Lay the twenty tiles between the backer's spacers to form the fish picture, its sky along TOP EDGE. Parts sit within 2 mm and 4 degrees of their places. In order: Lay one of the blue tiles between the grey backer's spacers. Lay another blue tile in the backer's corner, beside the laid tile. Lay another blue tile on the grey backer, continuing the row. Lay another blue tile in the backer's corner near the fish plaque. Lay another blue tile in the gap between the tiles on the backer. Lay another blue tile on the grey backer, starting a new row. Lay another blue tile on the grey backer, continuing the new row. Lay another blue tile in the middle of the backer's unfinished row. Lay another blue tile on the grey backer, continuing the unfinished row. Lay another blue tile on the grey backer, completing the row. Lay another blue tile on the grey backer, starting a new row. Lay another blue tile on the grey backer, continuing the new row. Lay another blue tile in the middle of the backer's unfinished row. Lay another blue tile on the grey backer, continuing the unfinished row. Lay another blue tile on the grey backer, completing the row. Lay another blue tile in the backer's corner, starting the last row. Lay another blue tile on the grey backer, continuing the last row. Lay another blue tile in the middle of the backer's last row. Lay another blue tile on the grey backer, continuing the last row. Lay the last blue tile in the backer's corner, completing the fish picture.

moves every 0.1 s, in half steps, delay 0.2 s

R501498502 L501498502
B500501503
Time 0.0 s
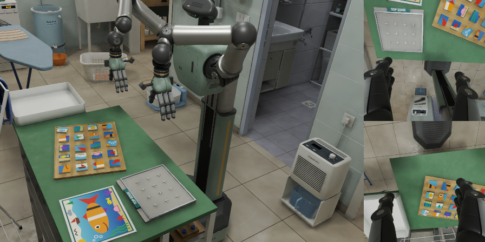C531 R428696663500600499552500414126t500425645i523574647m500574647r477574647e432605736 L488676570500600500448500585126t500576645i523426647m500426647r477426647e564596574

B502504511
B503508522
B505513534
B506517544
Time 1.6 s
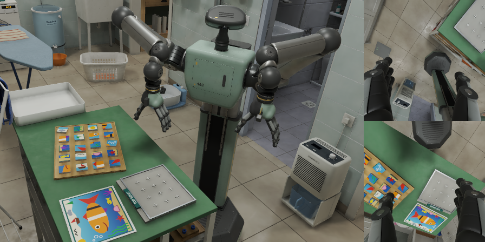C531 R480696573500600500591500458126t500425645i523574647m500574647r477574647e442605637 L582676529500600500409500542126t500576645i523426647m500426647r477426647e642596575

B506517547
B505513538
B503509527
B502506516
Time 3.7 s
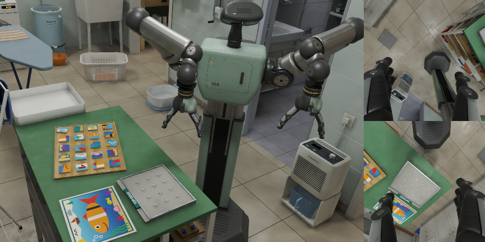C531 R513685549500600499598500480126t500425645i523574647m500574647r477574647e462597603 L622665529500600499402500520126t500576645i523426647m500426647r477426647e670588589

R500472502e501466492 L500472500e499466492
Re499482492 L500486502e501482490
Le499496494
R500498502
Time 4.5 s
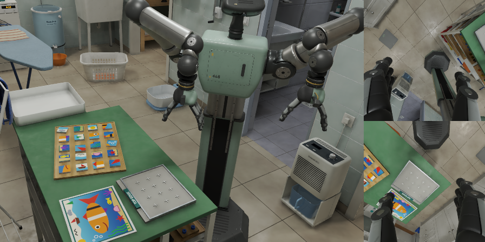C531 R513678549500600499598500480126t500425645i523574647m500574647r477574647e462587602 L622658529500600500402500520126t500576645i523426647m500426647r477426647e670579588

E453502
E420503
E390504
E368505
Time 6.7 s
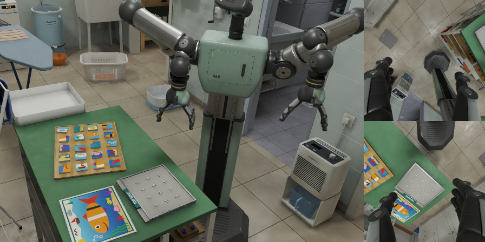C531 R503684557499600499599501484114t500433646i523565647m500565647r477565647e453591608 L622658529500600500402500520126t500576645i523426647m500426647r477426647e670579588

R419546569500490503500t500506500i500489500m500489500r500489500e440544565 L500500503
R419544569500490503500t500507500i500489500m500489500r500489500
R420544568500488503500t500508500i500489500m500489500r500489500
R420544568501488506500t500509500i500489500m500489500r500489500
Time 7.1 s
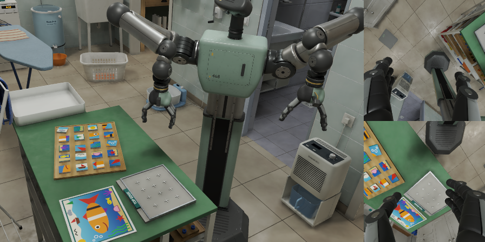C531 R488692569498600500600502491095t500441645i523553646m500553646r477553646e439599623 L622658529500600500402500520126t500576645i523426647m500426647r477426647e670579588

R422544569501490506500t500509499i500488500m500488500r500489500
R423542567500490503500t500510499i500488500m500488500r500488500e466580587
R447530545500494503500t500510500i500489500m500489500r500489500e481550561
R481512518500498503500t500510500i500495500m500495500r500495500
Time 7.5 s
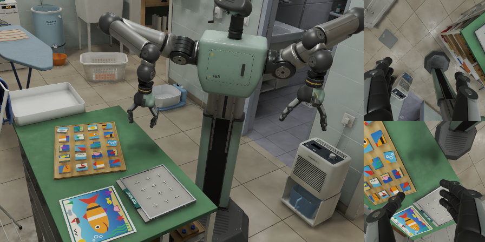C531 R470703584496600500600504499074t500449645i523540646m500540646r477540646e427615641 L622658529500600500402500520126t500576645i523426647m500426647r477426647e670579588

Rt500510500i500496500m500496500r500496500
Rt500511500i500498500m500498500r500498500
Rt500501500
Rt500504499i500496499m500496499r500496499
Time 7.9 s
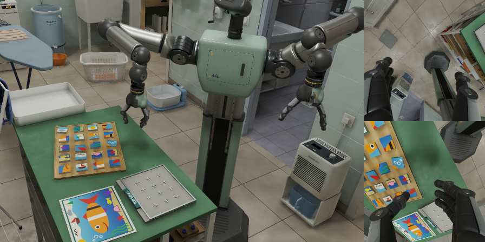C531 R461708591495600500600505503051t500461645i523529647m500529647r477529647e424623649 L621658530500600499402500520126t500576645i523426647m500426647r477426647e670579588

Rt500502500i500499500m500499500r500499500
R493504500t500505500i500501500m500501500r500501500
R480516493500498500500
R463534482499494502500t500503500i500499500m500499500r500499500
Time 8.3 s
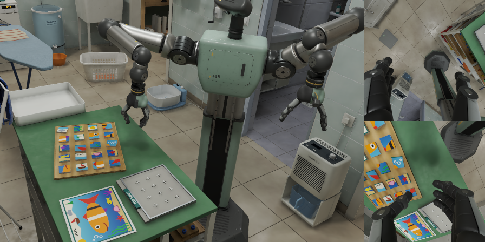C531 R461708591495600500600505503043t500466645i523526646m500526646r477526646e424622649 L622658529500600500402500520126t500576645i523426647m500426647r477426647e670579588

R444550475500492503500t500501500i500501500m500501500r500501500
R425560470500492503500t500502500i500499500m500499500r500499500e492536497
R414564471499490504500t500501500i500501500m500501500r500501500e492548501
R407562474498490503500e494548501
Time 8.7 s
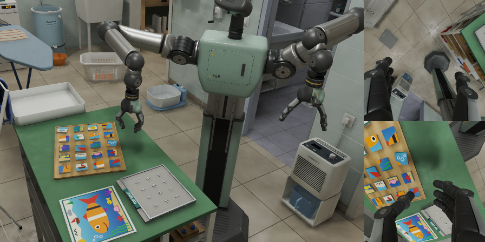C531 R455713588494600499600506506040t500469645i523527646m500527646r477527646e423626649 L622658529500600499402500520126t500576645i523426647m500426647r477426647e670579588

R405558475498490503500e496542495
R403552478499488504500e496534492
R399548483499488504500e498522493
R403540486496490505500e499514492
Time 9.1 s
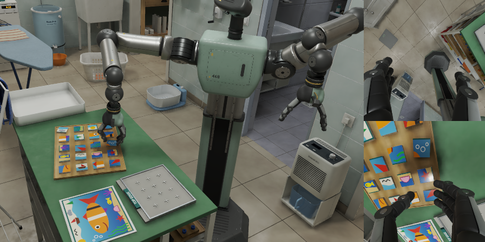C531 R433729581492600499599508514040t500470645i523528646m500528646r477528646e422636648 L621658529500600499402500520126t500576645i523426647m500426647r477426647e670579588

R409532491496492505500e500514487
R426522494498492503500
R447514497498494503500
R468506498
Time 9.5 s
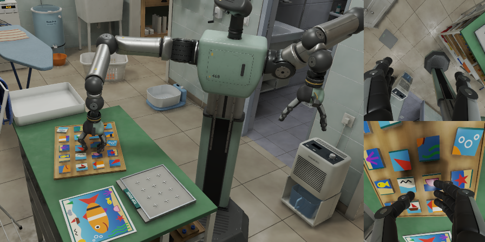C531 R414738578490599498597510521040t500470645i523528646m500528646r477528646e422640647 L621658529500600500402500520126t500576645i523426647m500426647r477426647e670579588

R484502501499498502500
R496498499
hold
hold
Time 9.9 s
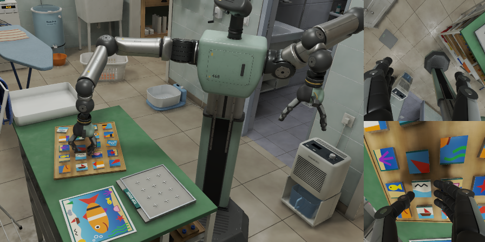C531 R402742577489599497596511524040t500470645i523528646m500528646r477528646e422640646 L621658530500600499402500520126t500576645i523426647m500426647r477426647e670579588

hold
hold
hold
R505494504
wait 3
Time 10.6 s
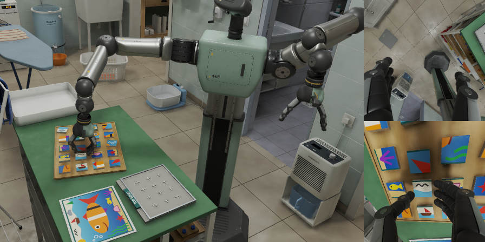C531 R402741577489599497596512525040t500470645i523528646m500528646r477528646e422640646 L621658529500600500402500520126t500576645i523426647m500426647r477426647e670579588

R498508499502500501500
R495518496
R498520499
R502516501e500510490
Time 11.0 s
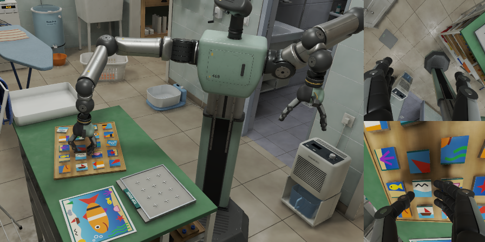C531 R402742577488599497596512525040t500470645i523528646m500528646r477528646e422640645 L621658530500600499402500520126t500576645i523426647m500426647r477426647e670579588

R502510501e498508493
R502504504t500501500i500499500m500499500r500499500e501506496
R503500502t500505500i500496500m500496500r500496500
R503500502
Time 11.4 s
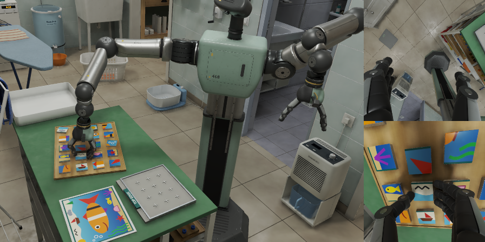C531 R401746576488599498596512525040t500470645i523528646m500528646r477528646e422642643 L621658529500600500402500520126t500576645i523426647m500426647r477426647e670579588

Rt500505500i500496500m500496500r500496500
Rt500499500i500496500m500496500r500496500
Rt500502499i500499500m500499500r500499500
Rt500508498i500498499m500498499r500498499
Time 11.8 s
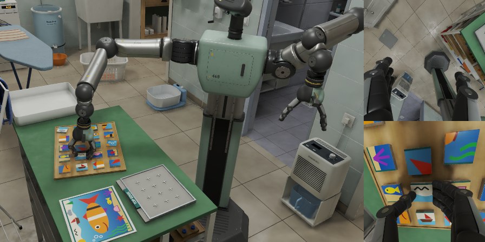C531 R401746576488599498596512525034t500473645i523525646m500525646r477525646e422642643 L621658529500600499402500520126t500576645i523426647m500426647r477426647e670579588

Rt500514496i500497499m500496499r500496499
Rt500514496i500495499m500495499r500494499
hold
Rt500514496i500494499m500494499
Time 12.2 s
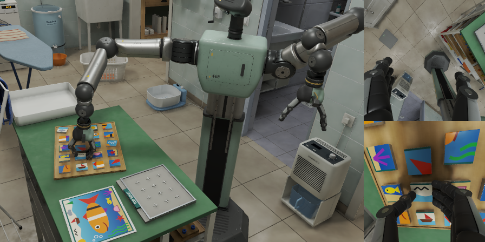C531 R401746576488599498596512525033t500474645i523524646m500524646r477524646e422642643 L621658529500600500402500520126t500576645i523426647m500426647r477426647e670579588

Rr500494498
hold
R502496501
R502484501
R506470499500498500500
R517460488502490501500i500495498m500495498r500495499
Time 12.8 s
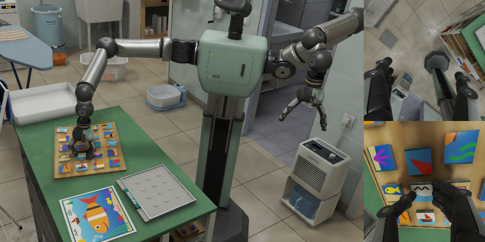C531 R401746576488599498596512525031t500474645i523523646m500523647r477523646e422642643 L621658529500600499402500520126t500576645i523426647m500426647r477426647e670579588

R532454474502478501500
R557460455503462500500
R577470436503450500500
R591484424503440500500
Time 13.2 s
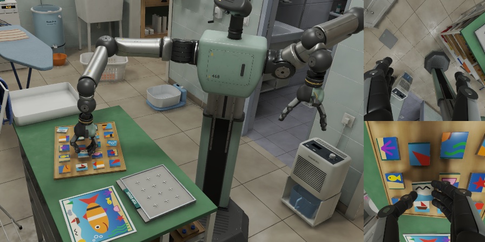C531 R406738572488599497592512536029t500476645i523523646m500523646r477523646e422641643 L621658530500600499402500520126t500576645i523426647m500426647r477426647e670579588

R597494420506434499500e520484412
R598498419506434499500e526480407
R599498417503434500500
R598496419504434501500
